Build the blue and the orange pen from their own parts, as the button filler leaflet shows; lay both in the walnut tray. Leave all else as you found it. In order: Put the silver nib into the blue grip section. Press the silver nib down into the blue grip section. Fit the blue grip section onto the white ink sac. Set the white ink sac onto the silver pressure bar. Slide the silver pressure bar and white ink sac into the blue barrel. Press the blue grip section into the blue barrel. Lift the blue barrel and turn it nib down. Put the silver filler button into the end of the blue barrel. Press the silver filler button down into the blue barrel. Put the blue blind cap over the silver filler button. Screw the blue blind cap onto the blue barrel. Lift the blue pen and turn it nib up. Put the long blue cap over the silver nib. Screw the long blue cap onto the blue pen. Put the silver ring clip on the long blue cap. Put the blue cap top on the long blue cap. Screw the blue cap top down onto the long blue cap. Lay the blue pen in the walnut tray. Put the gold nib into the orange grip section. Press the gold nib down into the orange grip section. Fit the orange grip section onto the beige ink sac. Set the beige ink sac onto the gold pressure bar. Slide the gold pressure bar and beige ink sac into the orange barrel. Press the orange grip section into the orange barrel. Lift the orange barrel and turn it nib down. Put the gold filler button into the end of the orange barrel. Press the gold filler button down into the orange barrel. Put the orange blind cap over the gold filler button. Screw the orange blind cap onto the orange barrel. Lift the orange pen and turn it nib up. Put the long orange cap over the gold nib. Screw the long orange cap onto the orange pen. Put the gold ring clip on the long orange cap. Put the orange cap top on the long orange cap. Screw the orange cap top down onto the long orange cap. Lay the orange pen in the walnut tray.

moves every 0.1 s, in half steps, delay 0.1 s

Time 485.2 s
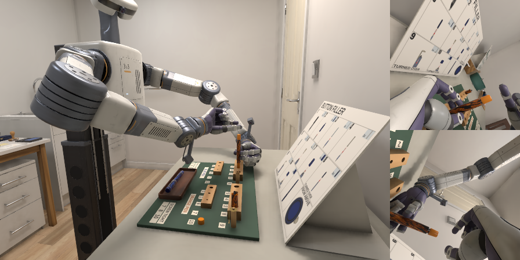C512 R533537440599505509492482598014t515526625i515567626m507543574r490540566l479538559e444507348 L537564442428495430432482571010t515467625i524444626m506440626r490457555l478458551e515511540

hold
hold
hold
R500502500
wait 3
Rt500499500i500502500m500500501
Rt500491502i500511502m499501512
Rt500478502i502524502m498512533
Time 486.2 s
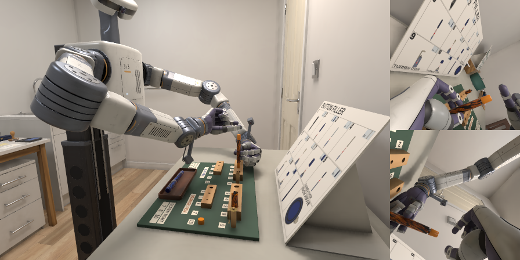C512 R533537440599505509492482598015t515526625i515568626m507543574r490540566l479538559e444507348 L537564442428495430432482571010t515467625i524444626m506440626r490457555l478458551e515511540

Rt500468499i506531499m497537547
Rt501471496i508524497m500554537
Ri507515496m502544518
Rm502528502
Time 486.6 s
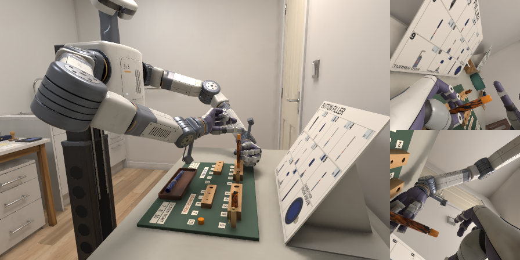C512 R533537440599505509492482598076t515496625i520599626m504576622r490540566l479538559e444507348 L537564442428495430432482571010t515467625i524444626m506440626r490457555l478458551e515511540

Ri501503499m501514499
Rt500499500
Rm500504500
R500500502502502502500t500515502i500487502m500490501 Lt501487496i498508497m500505498r500500501l500500501
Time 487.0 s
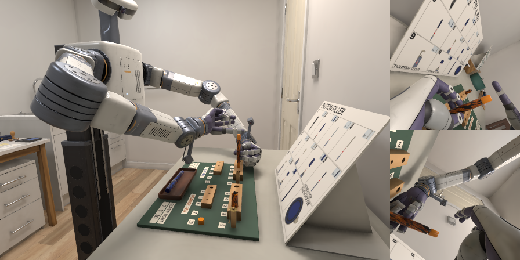C512 R533537440599505509492482598096t515488623i524606624m506605625r490540566l479538559e444507348 L537564442428495430432482571010t515467625i524444626m506440626r490457555l478458551e515511540

R500498502505510507500t500518502i500483502m500487501 Lt502479493i497511495m500508497
R501494504512520514500t500516501i500486501m500488500e513498506 Lt502478491i497512494m500509496
R501490504519532523500t500511500i500490500m500489500 Lt503477491i497513494m499510496
R503488507522540531500t500512500i500490500m500489500 Lt503477492i498513495r500500499
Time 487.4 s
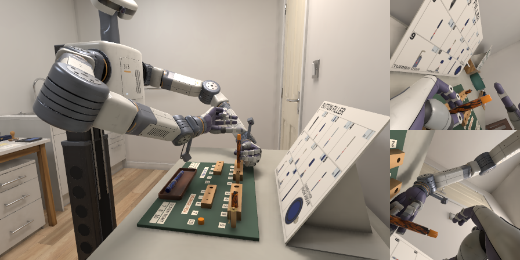C512 R533537440600509502500477597073t515504625i524590626m506594626r490540566l479538559e446507349 L537564442428495430432482571009t514466624i523444625m507441625r490457556l478458551e515511540

R505488507524546542500t500514500i500490500m500488500e557482526 Ll501500499
R507490505523546550500t500512500i500490500m500488500e566470532
R510492503524542558500t500510500i500488500m500488500e564460533
R510494501523536562500t500509500i500487500m500488500e556450532
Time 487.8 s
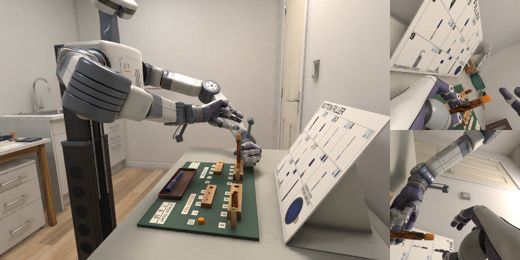C512 R534535440589538476537467587046t515519625i524578626m506580626r490540566l479538559e456504354 L537564442428495430432482571009t514466625i524444625m506441626r490457556l478458551e515511539

R510496499523528566500t500509500m500487500
R510498497524520568500t500503500i500493500m500494500
R510500497526510568500t500504500m500495500
R510502497528502569500t500505499i500495499m500497499l500501500
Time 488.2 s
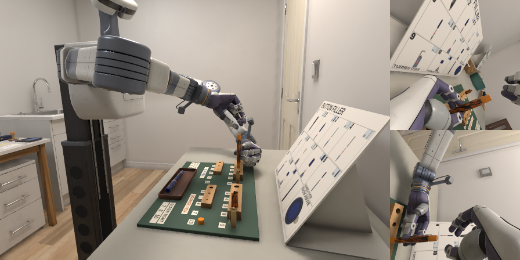C512 R535536440556577470567479571022t515528625i524565626m506565626r490540566l479538559e465493358 L537564442428495430432482571009t514466625i524444625m506441626r490457556l478458551e515511539

R509504495531494567500t500501499i500499499m500499499l500501501
R509506495534488559500t499500500
R507512497530488547500
R504518499522490531500
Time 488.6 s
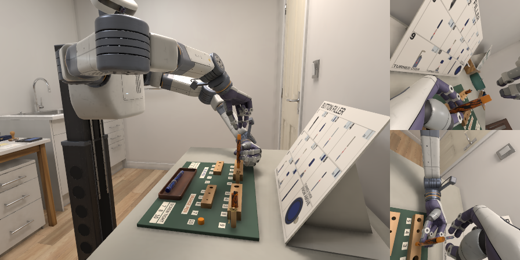C512 R535537440515598490571497571018t515530624i524562625m506564625r490540566l478539560e466485359 L537564442428495430432482571009t514466625i524444625m506441626r490457556l478458551e515511540

R500518500510494516500m500499500
R500514500503498507500
hold
hold
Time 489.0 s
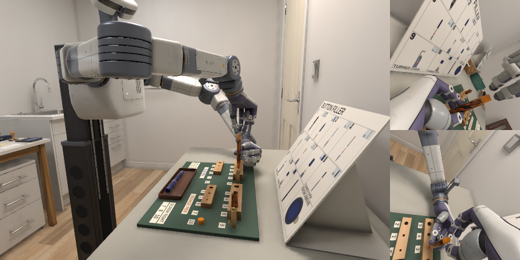C512 R535541440500600500568500574018t515530625i524563625m506563625r490540566l478539560e466488359 L537564442428495430432482571009t514466625i524444625m506441626r490457556l478458551e515511540

R498502500
hold
R500502500
R502512502
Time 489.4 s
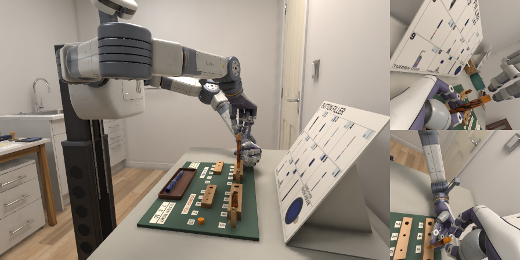C512 R535541440500600500568500574018t515530625i524563625m506563625r490540566l478539560e466488359 L537564442428495430432482571009t514466625i524444625m506441626r490457556l478458551e515511540

R501520504500498500500e505502505
R501522504500488500500
R502514502502478500500 Lt504477492i497514495
R502512502502468502500
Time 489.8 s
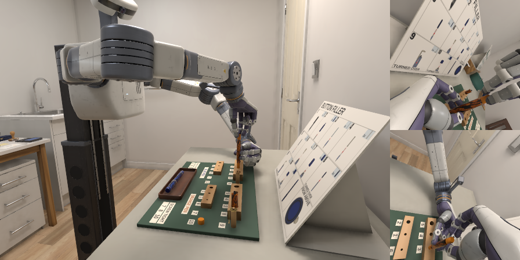C512 R536545441500600500563500577018t515530625i524563625m506563625r490540566l478539560e467489360 L537564442428495430432482571009t514466625i524444625m506441626r490457556l478458551e515511540

R502510500502462502500
R500510500502460502500
R500510500502456502500
R500506500500438500500
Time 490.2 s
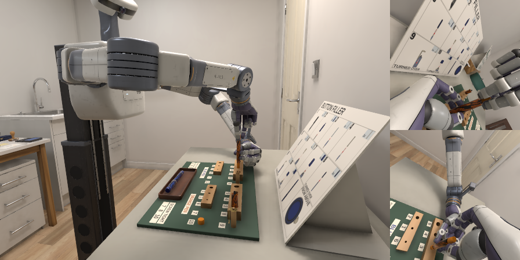C512 R536547441498600501540500592018t515530625i524563625m506563625r490540566l478539560e469493362 L537564442428495430432482571009t515467625i525445626m506441626r490457556l478458551e515511540

R502502500500416500500e540520548
R502500500502402500500
R502500502504396499500e559504579
R500500502502394498500
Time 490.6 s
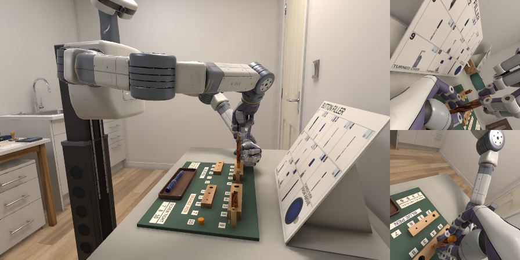C512 R536547441497600501480499598018t515530625i524563625m506563625r490540566l478539560e476498371 L537564442428495430432482571009t515467625i525445626m506441626r490457556l478458551e515511539

R500498500502394498500
R500500500500394500500
R500500498500400498500e543480593
R500498500500432500500
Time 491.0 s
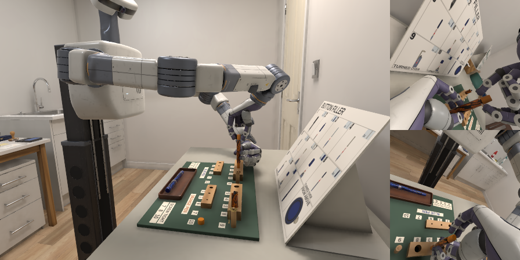C512 R535547441497600502418497557018t515530625i524563625m506563625r490540566l478539560e488497390 L537564442428495430432482571009t515467625i525445626m506441626r490457556l478458551e515511540

R500498498498472500500
hold
Rt500506500i500496501m500496501
hold
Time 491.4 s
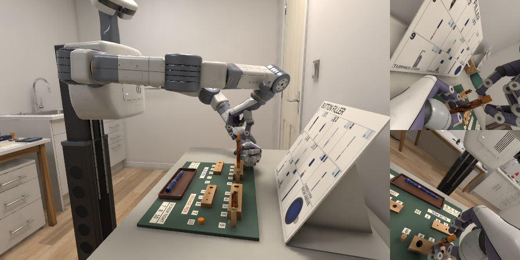C512 R535547441497600501408497538018t515530625i524563625m506563625r490540566l478539560e491495398 L537564442428495430432482571009t515467625i525445626m506441626r490457556l478458551e515511540

Rt500506500i500495500m500495500
Rt500506500i500493500m500494500 Lt505477491i496514493m500509496
Rt501501500m500494500
Ri500498499m500495500
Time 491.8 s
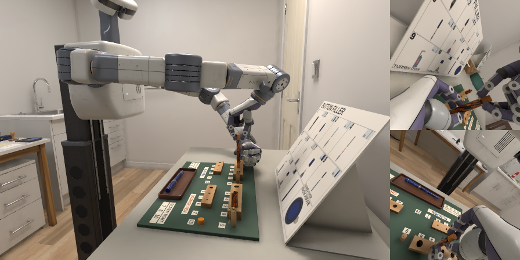C512 R536547441497600501408497539007t514536625i524558627m506556626r490540566l478539560e491495398 L537564442428495430432482571009t515467625i525445625m506441626r490457556l478458551e515511540

Rt501505498i499495498m500499499
Rt501511497i499494498m500499498r500500499l501500499
Rt501515496i498492498m500497498r500500497l501500497
Rt502515495i498491497m500496498
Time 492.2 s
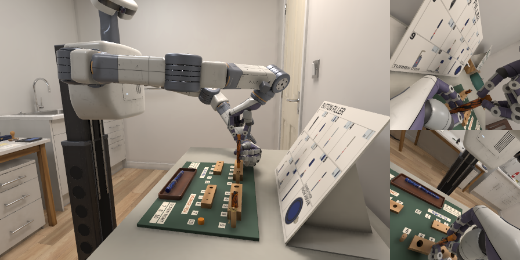C512 R536547441497600501408497539003t514537625i525557627m506553624r490540565l479539559e491495398 L537564442428495430432482571009t515467625i525445625m507441626r490457556l478458551e515511540

R500500500500504500500r500500497l501500497
R500502500500538500500t503513496i498489496m500498499r500500497l501500498
R500502500498578500500t503508498i498491497m500501500l501500498
R500500498498602500500t504509498i497491497m499500500r500500497l500500498e459510405
